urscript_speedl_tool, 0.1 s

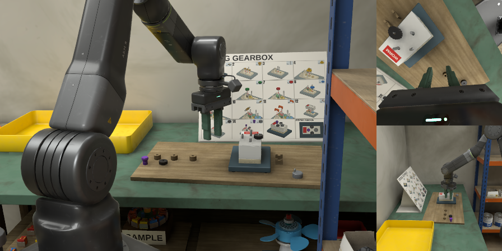R 51 367 1105, 0 100 0, -70 0 -72, 34. Base. Camera 467, -1 30 96, 100 4 0

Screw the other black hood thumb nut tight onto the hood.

speedl(in_tool([-0.123, 0.075, 0.034, 0.00, 0.01, -1.39]), a=5)
rq_move(177)
set_base([0.000, 0.000, 0.00])
